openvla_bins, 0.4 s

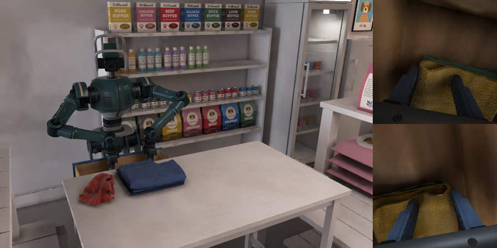R -444 269 1970, -7 90 44, -45 -42 79, 51. L -228 239 2069, -6 90 43, 45 41 -80, 50. Base. Camera 1723, 1 -95 -33

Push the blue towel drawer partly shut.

127 126 130 131 128 128 118 127 126 130 130 128 129 117 128 128 128
